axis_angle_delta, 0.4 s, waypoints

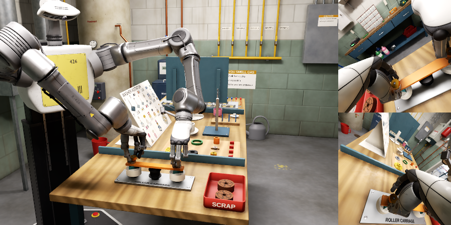R 522 57 872, 1 0 -100, -22 98 0, 31, tips 15 27 134, 26 74 135, 7 74 135, -11 43 71. L 666 150 869, -1 1 -100, -61 79 1, 29, tips 15 -28 134, 26 -74 136, 7 -75 135, -10 -44 71. Base. Camera 1366 -556 1324, -70 67 -26, 69 72 -1

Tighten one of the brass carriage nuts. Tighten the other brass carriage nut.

right position: 0.2 -0.3 -0.1; rotation: 0.00 0.01 1.00 19.2; gripper: 1.9; thumb: 0.2 0.6 0.0; index: 0.0 -0.7 0.0; middle: 0.0 -0.5 0.0; ring: 0.0 0.0 0.0
left position: 0.0 -0.1 0.2; rotation: -0.03 -0.02 1.00 19.5; gripper: 2.0; thumb: 0.0 -0.2 0.0; index: 0.0 0.4 -0.1; middle: 0.0 0.7 0.0; ring: 0.0 0.0 0.0
base: 0.0 0.0 0.0
